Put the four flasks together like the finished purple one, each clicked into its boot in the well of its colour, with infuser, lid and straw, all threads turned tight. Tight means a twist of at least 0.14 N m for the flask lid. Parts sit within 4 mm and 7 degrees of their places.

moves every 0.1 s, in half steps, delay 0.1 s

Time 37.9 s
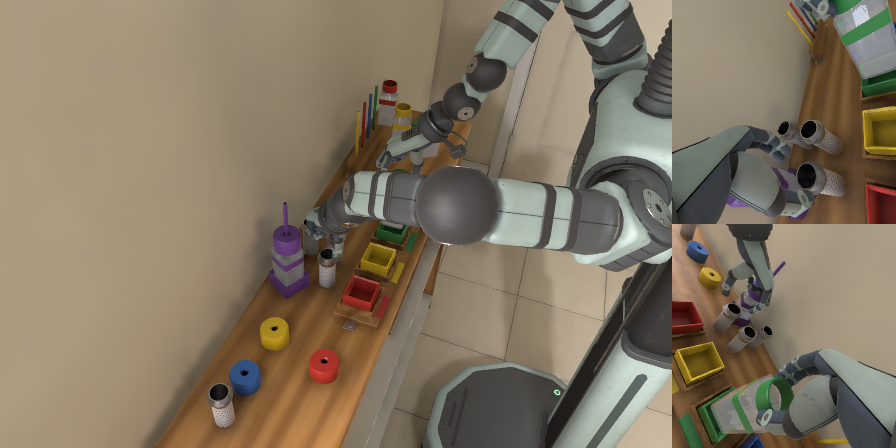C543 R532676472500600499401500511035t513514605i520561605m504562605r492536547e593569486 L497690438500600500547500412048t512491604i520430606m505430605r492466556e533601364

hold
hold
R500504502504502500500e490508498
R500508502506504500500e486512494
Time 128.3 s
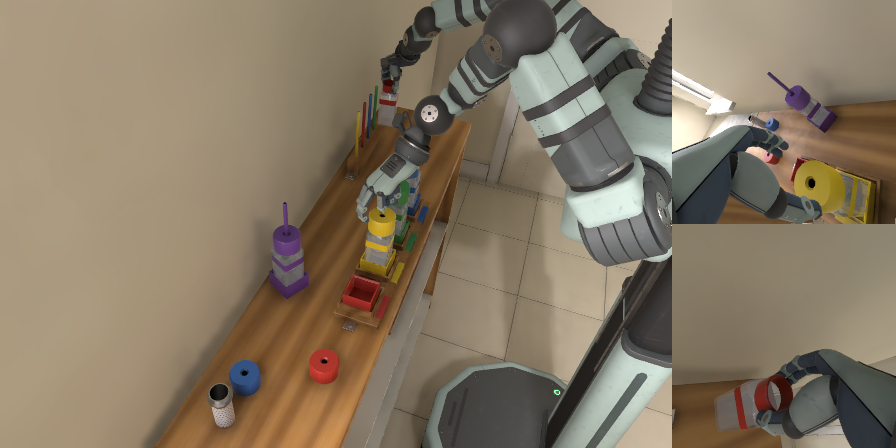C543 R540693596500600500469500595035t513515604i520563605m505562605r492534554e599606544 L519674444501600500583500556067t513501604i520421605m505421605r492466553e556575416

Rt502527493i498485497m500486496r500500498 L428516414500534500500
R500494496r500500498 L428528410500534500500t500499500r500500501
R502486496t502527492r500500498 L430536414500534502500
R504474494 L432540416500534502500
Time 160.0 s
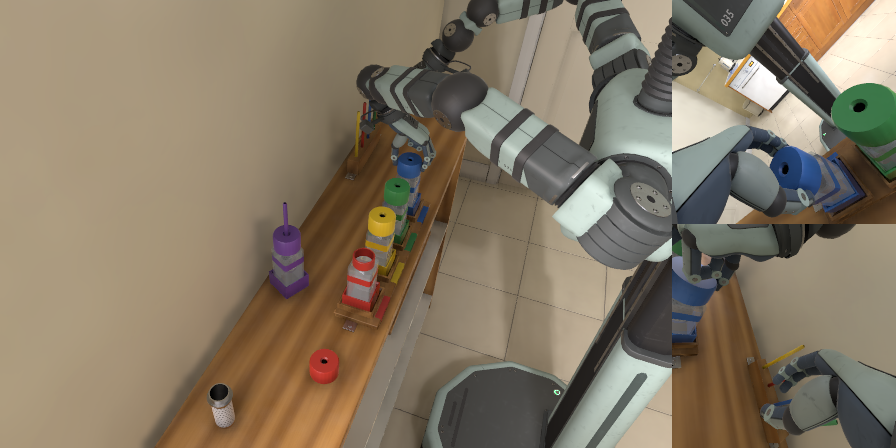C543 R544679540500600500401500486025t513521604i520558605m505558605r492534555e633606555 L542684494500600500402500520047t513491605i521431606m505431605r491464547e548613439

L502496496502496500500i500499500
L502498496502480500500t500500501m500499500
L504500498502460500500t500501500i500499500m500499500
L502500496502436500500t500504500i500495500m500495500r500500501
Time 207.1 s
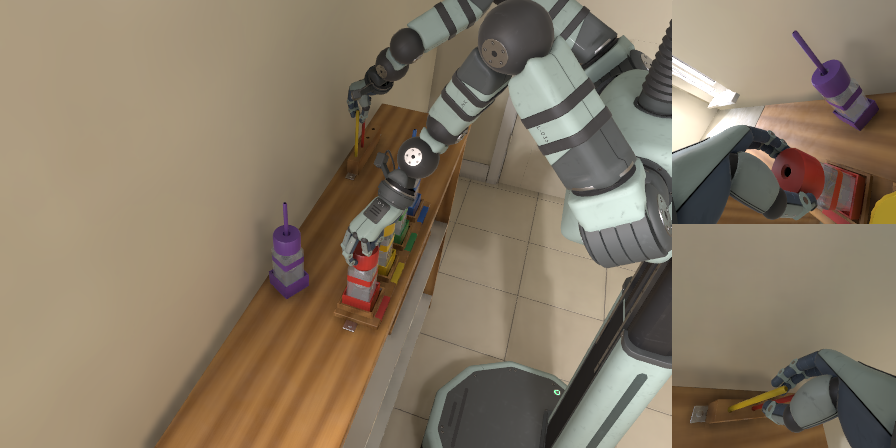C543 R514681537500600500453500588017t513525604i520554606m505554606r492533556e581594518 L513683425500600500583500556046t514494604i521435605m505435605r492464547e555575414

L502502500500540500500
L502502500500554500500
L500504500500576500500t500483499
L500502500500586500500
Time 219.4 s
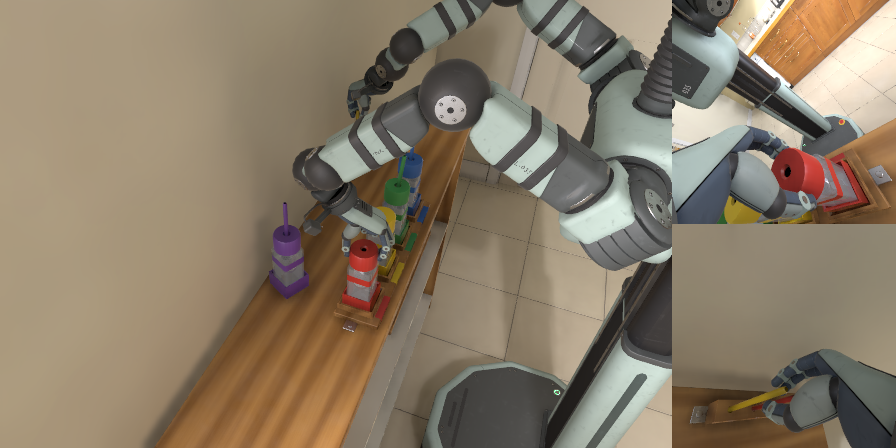C543 R514681538500600500453500588017t513525604i520554606m505554606r492533556e581594519 L515684426501600500400501504045t513494605i520435605m505436605r492464547e537591406

hold
L502498498500502502500
hold
Rt500502501i500495500m500495500 Lt498484499i499508499m501507499
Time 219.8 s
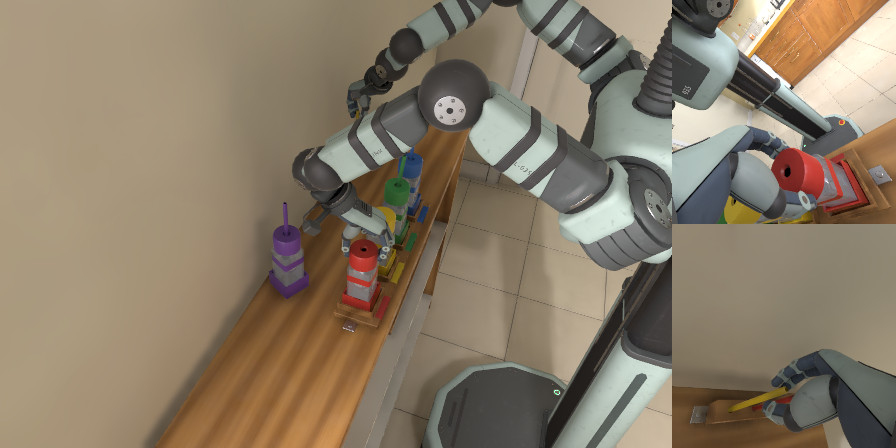C543 R514681537500600500453500588017t513525604i520554606m505554606r492533556e581594519 L515684426501600500400501504045t513494605i520435605m505436605r492464547e537591406

Rt500503501i500494500m500494500 L502496500t499500500i500501500m500501500
Rt500504500i500493499m500494499 Lt500501500i500499500m500499500
Rt500506499i500493499m500494499 L502496498
Rt500506500i500494500m500494500 L502496498t499500500i500499500m500499500
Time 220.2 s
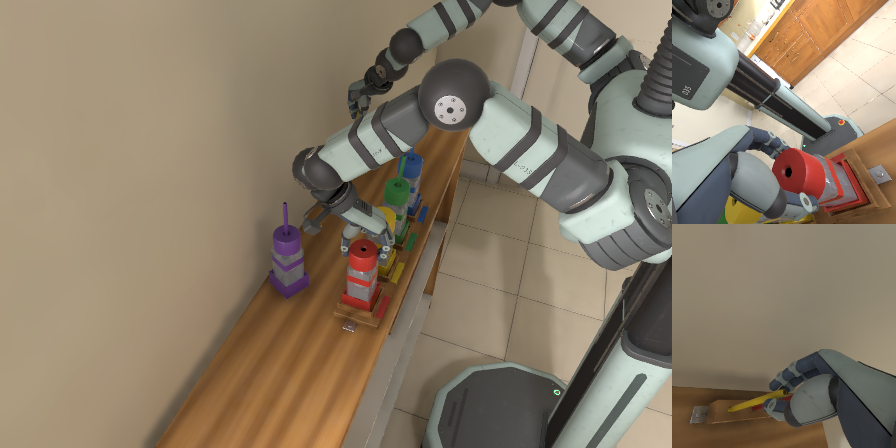C543 R514681537500600500453500588006t513529604i520546605m505547605r492533556e581594519 L514684426500600500400500505049t514496605i520434606m505435605r492464547e537591406

Rm500495500 L504496500i500499500m500499500
Rt500501499i500500499m500499499 L504486500t500504500i500495500m500495500
Rt500503498i499499498m500499498r500501498 L504468500t500506500i500490500m500489500r500501504
Ri499500499r500500498 L500464498500494500500t500507500i500489500m500486500r500501505
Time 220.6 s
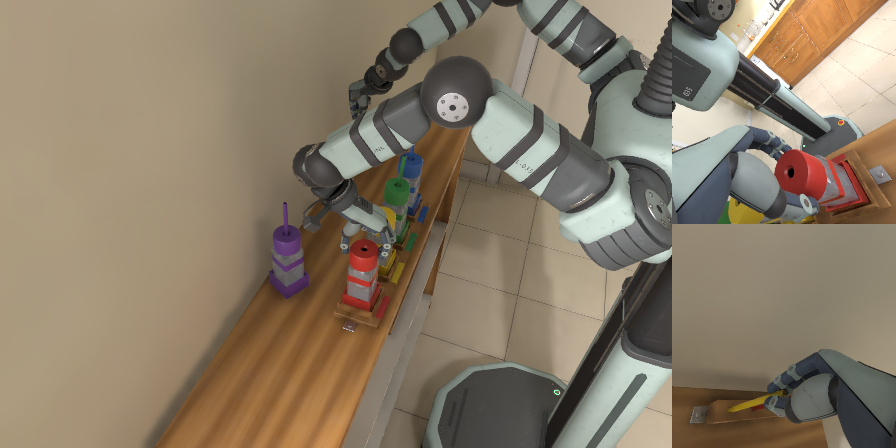C543 R514681537500600500453500588002t513530604i520544605m506545605r492534555e581594519 L515681426500600500400500505058t513500605i520428606m505429605r492465547e538589405

Rt500506499i500497500m500496499r500500497 L498472494500482500500i500491500r500500506
Ri500496500 L494484492500466500500t500501500r500501505
L488488490500448500500t500498500m500499500
Rr500501499 L486492488500436500500r500501502
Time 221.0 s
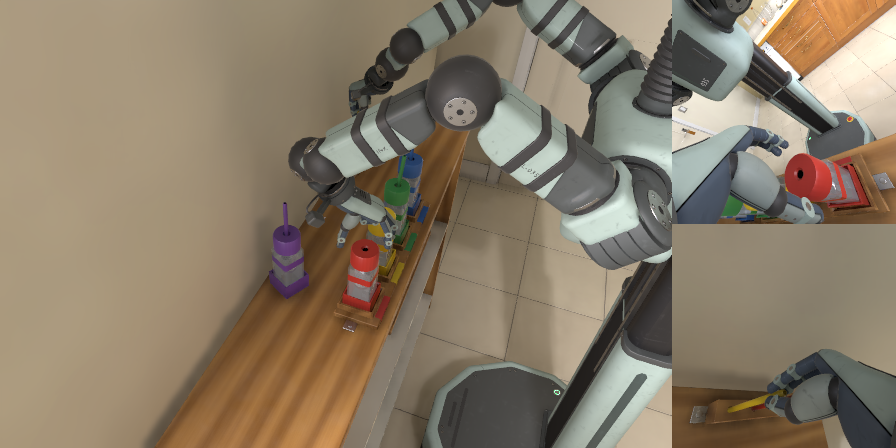C543 R514681538500600500453500588000t513531605i520543606m506544606r492534552e581594519 L513676425500600499402500481071t513503605i520419606m505419605r492466554e538587396

L486494490502432500500
L492496492502448500500r500500501
L498496496500474500500
hold
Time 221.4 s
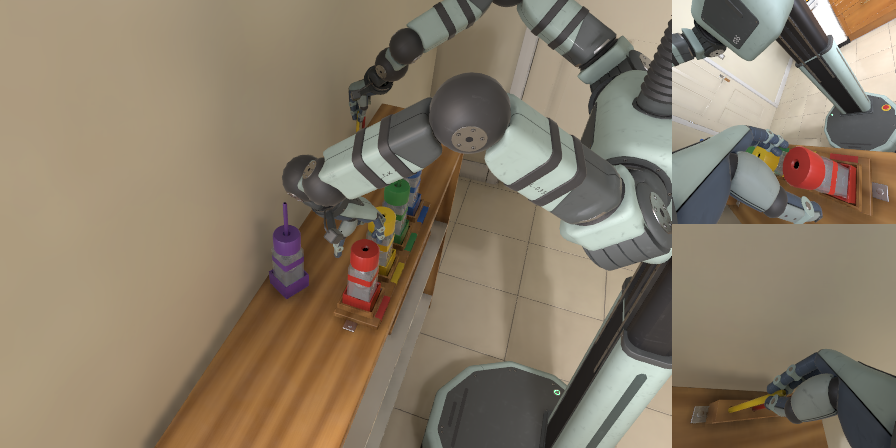C543 R514681537500600500453500588000t513531605i520543606m506544606r492534552e581594519 L510675423501600500415500447070t513502605i520419606m505419606r492466555e538585386

hold
hold
hold
hold
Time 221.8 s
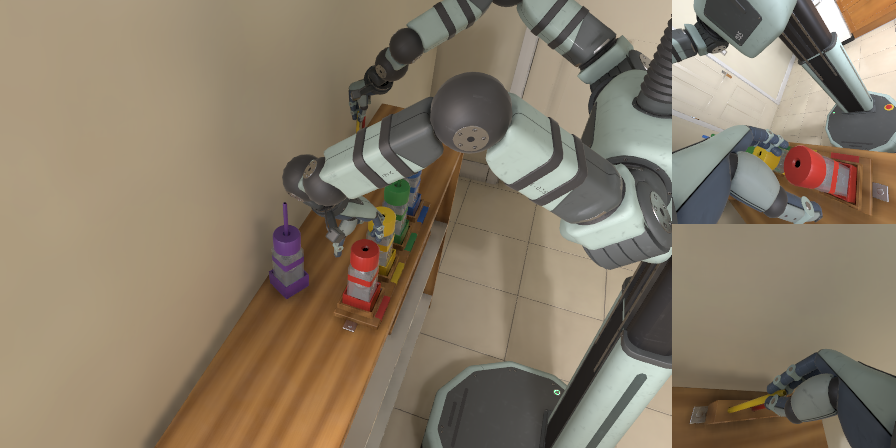C543 R514681537500600500453500588000t513531605i520543606m506544606r492534552e581594519 L510675423501600500415500447070t513502605i520419606m505419606r492466555e538585386

R504498498
L504498500
hold
hold
R504480502 L498498498502470502500
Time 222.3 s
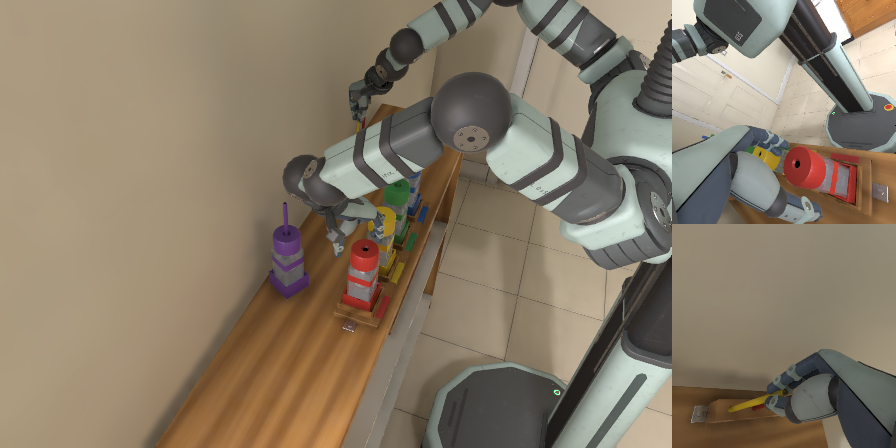C543 R514681537500600500453500588000t513531605i520543606m506544606r492534552e581594519 L510675423501600500415500447070t513502605i520419606m505419606r492466555e538585386

R502460502 L492498496502440502500
R504450500 L492496496502430500500
R504450496 L492496498502430500500
R504450482500494500500 L488498500500430500500
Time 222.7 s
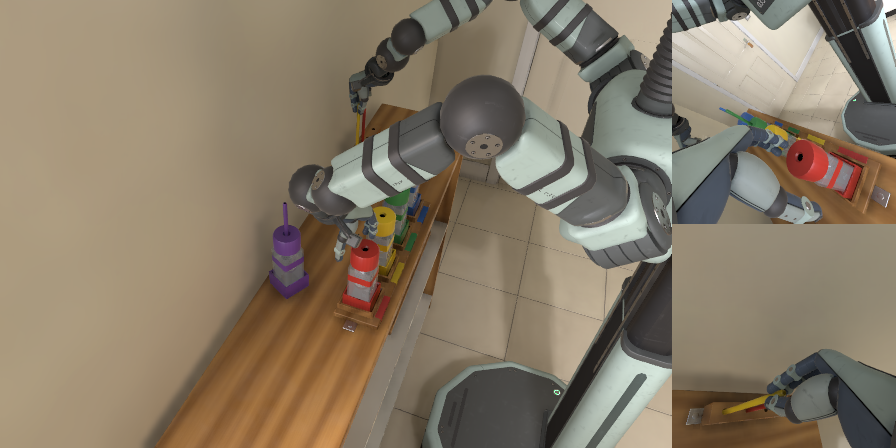C543 R514673537500600500453500588000t513531605i520543606m506544606r492534552e584589518 L508675423500600500444500417070t513502605i520419606m505419606r492466555e541582376

R502448462500488500500 L484500502500432500500e514492462
R504440434502478500500 L480502500500432500500
R506432408502468500500t501506498i499498499r500500499 L478502494500432502500
R505436388502458502500 L476504490500430502500
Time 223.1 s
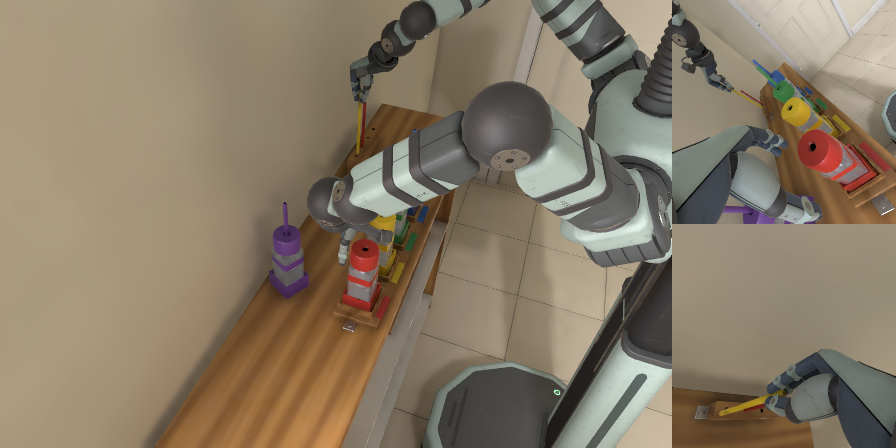C543 R514661527500600501442499582000t513531605i520543606m506544606r492535552e589580513 L504676423500600500492500400070t513502605i520419606m505419606r492466555e545580369

R507448382502452502500 L476504492502432500500
R507462380502448502500 L476506494502432500500
R507472380500446502500e514482484 L476508494500436502500
R507474380500448502500e510486484 L480508494500448502500
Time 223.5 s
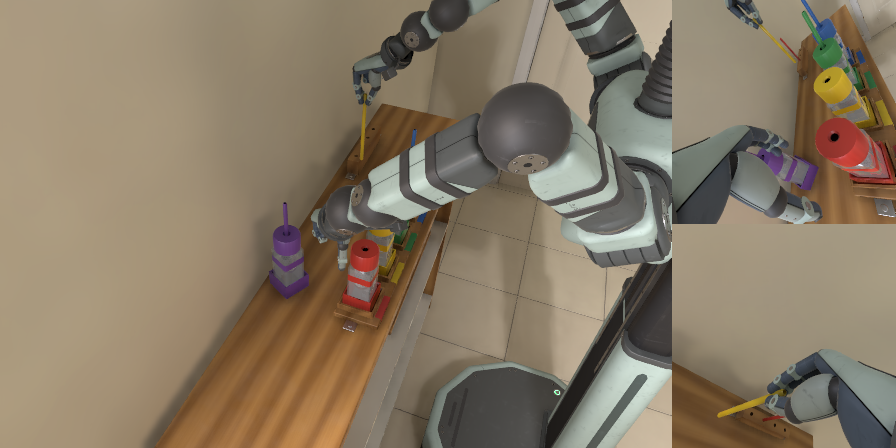C543 R515651501497600502417497555000t513531605i520544606m506544606r492534551e595573508 L498677420500600500543500410070t513502605i520419606m505419606r492466555e547578368

R509468382500452502500e508486476 L488506496500464500500
R511458380500456502500 L496504498500482500500
R513450384500462502500
R513444388500468502500
